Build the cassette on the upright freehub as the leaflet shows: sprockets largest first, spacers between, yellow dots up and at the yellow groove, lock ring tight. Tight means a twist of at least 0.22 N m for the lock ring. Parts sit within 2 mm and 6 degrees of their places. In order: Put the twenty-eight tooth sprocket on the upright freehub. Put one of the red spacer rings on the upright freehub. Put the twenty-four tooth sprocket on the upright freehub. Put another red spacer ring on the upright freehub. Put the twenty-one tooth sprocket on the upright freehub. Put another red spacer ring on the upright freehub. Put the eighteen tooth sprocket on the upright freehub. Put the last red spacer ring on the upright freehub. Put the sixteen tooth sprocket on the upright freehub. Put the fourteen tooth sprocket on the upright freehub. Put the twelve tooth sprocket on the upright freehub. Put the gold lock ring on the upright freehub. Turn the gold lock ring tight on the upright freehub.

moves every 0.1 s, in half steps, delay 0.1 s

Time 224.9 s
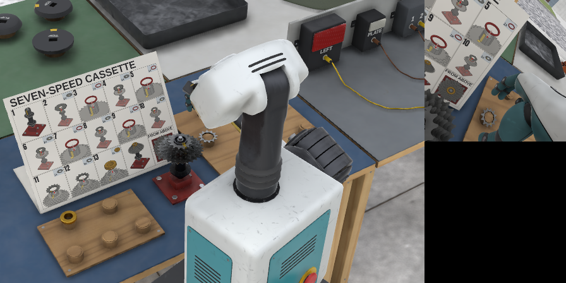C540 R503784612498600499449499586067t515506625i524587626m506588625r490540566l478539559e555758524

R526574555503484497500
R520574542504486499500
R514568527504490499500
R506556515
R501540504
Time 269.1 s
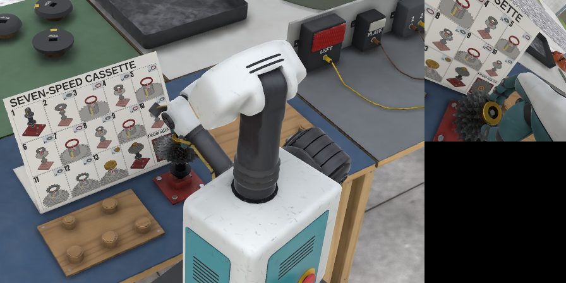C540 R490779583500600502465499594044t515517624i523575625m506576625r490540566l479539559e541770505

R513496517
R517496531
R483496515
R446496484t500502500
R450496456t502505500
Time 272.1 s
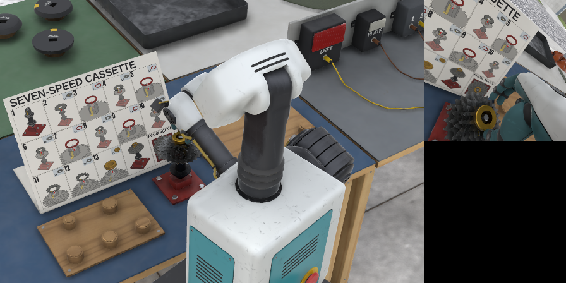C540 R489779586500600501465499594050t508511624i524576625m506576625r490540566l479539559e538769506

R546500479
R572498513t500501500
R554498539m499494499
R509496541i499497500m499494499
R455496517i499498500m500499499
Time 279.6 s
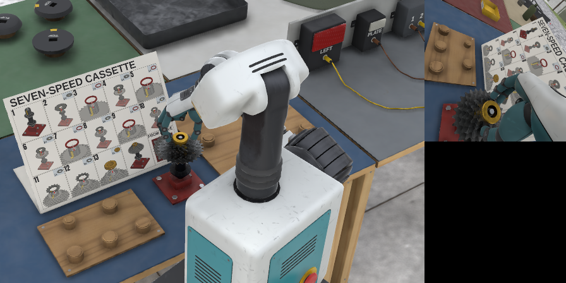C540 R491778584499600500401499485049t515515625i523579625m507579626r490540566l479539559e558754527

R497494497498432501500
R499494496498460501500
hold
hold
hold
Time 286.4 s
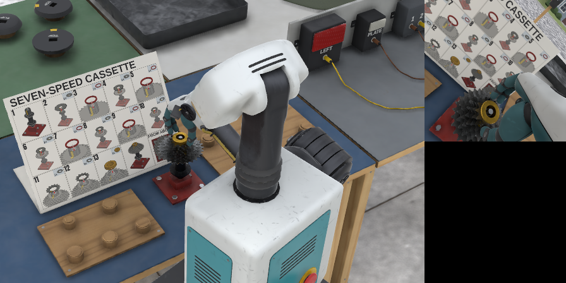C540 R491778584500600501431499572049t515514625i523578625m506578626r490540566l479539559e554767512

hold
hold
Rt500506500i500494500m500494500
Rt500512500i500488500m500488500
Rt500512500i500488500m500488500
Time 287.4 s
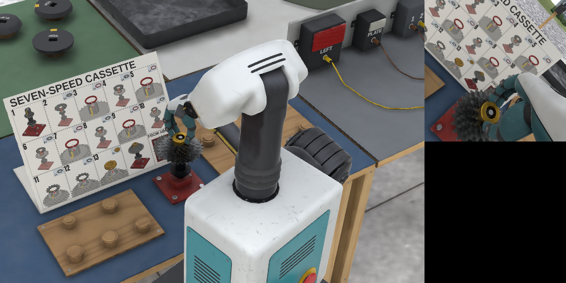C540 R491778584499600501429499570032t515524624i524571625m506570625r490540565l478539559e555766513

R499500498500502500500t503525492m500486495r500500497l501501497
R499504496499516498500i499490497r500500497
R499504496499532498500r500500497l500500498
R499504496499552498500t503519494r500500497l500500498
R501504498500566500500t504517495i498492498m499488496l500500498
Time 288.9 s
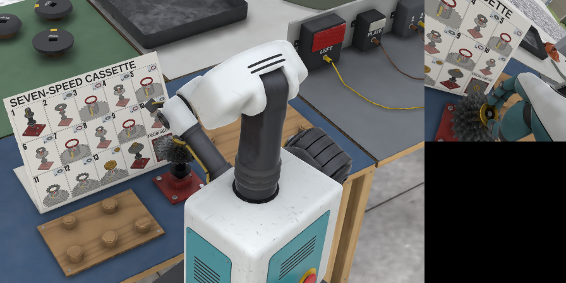C540 R491777584499600502477498597021t509529623i524564624m506567625r490542556l478542551e537770504

R499508496498562499500t507507498m500494498
R499508496498572499500
R499508496498576499500
R499508496498570499500t507509498
R499508496498558499500t507511497i499497499m499492497
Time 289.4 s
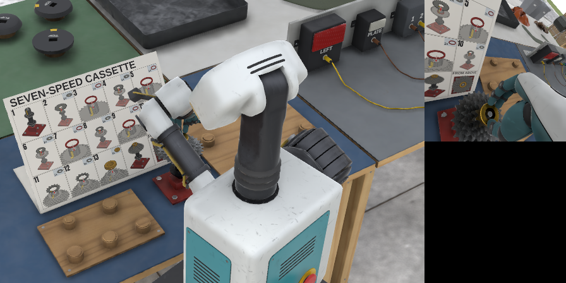C540 R490777584500600502526498597022t509529623i524564624m507568625r490543556l478542551e524768501

R501508496498540499500t507512497
R501508496498520499500
Rt509513497i499496499
Rt509514497m500491497
hold
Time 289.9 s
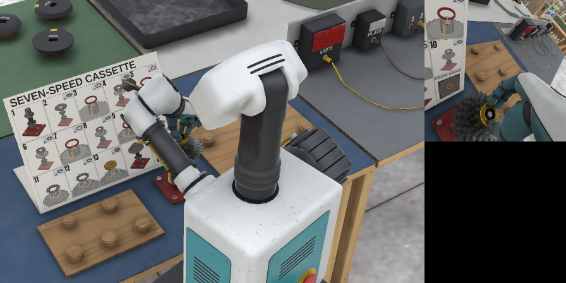C540 R491777584501600501552499586021t507529622i524564624m506567625r490543556l478542551e518764503

Rt509513497m500492497
Rt509507499i499500500m500496499r500499502l500499501
Rt508495501i500508501m500505500r500498506l500499503
Rt507487502i501514501m500511500l501497506
Rt506485502i500515501m500512501l501498507
R495506497500502500500t507483502m500507500r500500502
Rt507481502i499502500m500502500r500500502l500500502
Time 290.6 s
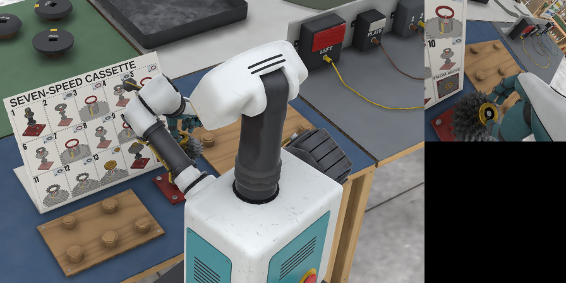C540 R491777584501600501552499585035t511527622i525577625m507577625r490541562l479539557e518764503

Rt507481502r500500502l500500501
Rt501495500r500500502
R501496498t498504500r500500502
Rt497506500
Rt498505500
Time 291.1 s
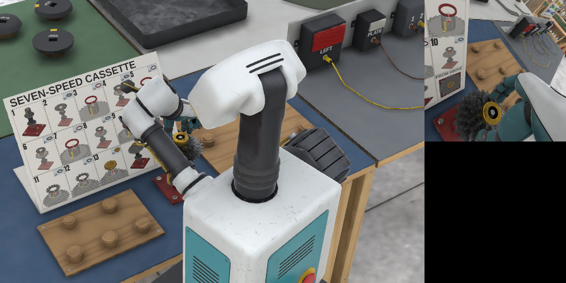C540 R490779584501600501553499585054t517510624i524579625m507579625r490541565l478539559e518765502

hold
hold
R501478496t500494500i500507500m500506500
R502460493500498500500
R506442486500490500500
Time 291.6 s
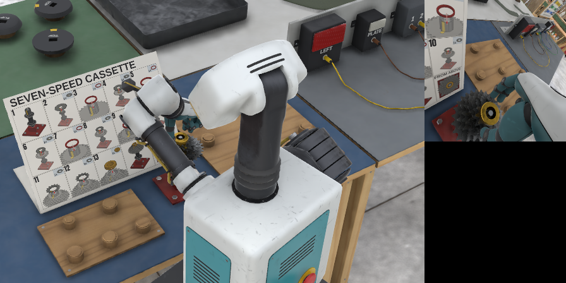C540 R491777584501600501553499585056t515512625i524583625m507582625r490541565l478539560e518764503

R511436480500482500500
R516440475500474500500
R517446472500468500500
R515458473500470500500
R512466476500476500500
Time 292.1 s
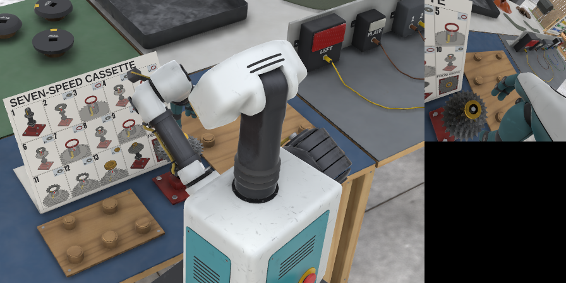C540 R494763579501600501535499594062t515509624i524585625m507585625r490541565l478539560e519764503

R509476481500484500500
R508480483500490500500
hold
hold
R501496498
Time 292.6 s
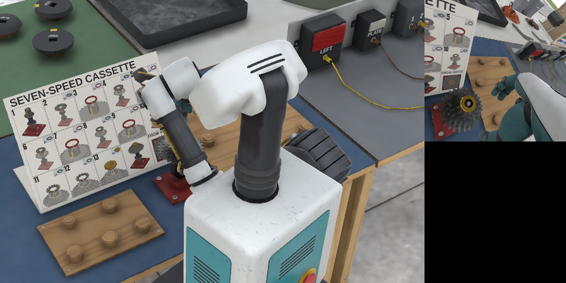C540 R496759575500600501525499597062t515509624i524585625m507585625r490541565l478539560e521765503

hold
hold
hold
hold
hold
hold
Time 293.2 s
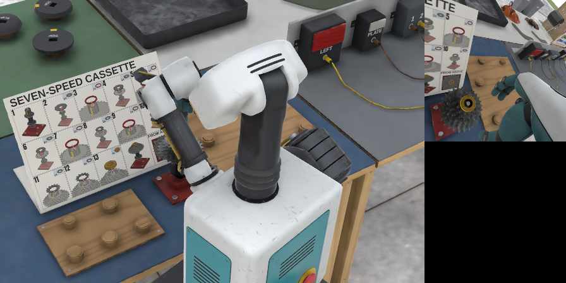C540 R496759575500600501525499597062t515509624i524585625m507585625r490541565l478539560e521765503

hold
hold
hold
hold
hold
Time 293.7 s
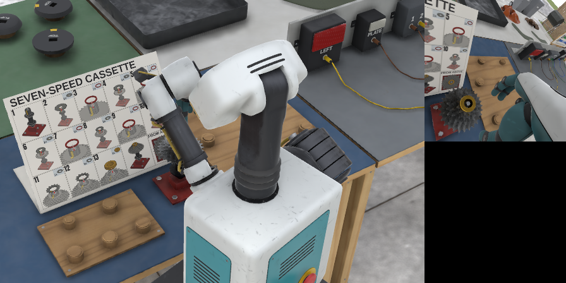C540 R496759575500600501525499597062t515509624i524585625m507585625r490541565l478539560e521765503

done
